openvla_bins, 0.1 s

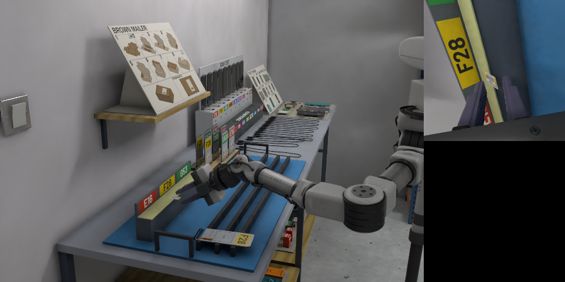R -88 167 1344, -81 41 43, 48 87 8, 23. Camera 632, -1 -96 -28

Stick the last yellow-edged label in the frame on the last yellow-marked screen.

126 128 129 128 128 128 1
